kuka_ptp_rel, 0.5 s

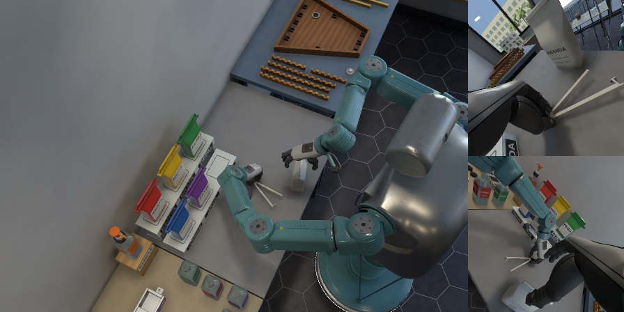R joints 99 0 -85 112 57 -87 80, 370 123 251, 0 0 -100, 85 52 0, 77, tips 15 1 125, 21 92 126, 4 93 125. L joints 76 40 -93 67 120 -56 -75, 518 202 28, -4 0 -100, -5 100 0, 5, tips 14 -35 125, 21 -59 126, 5 -50 123. Torso joints 315. Base. Camera 32 708 1641, 34 -30 -89, -74 -67 -6

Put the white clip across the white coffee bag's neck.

R: GRIP(77.4)
L: PTP_REL {A1 -1.35, A2 -0.91, A3 0.47, A4 -1.86, A5 0.03, A6 0.19, A7 -1.41}
L: GRIP(0.0)
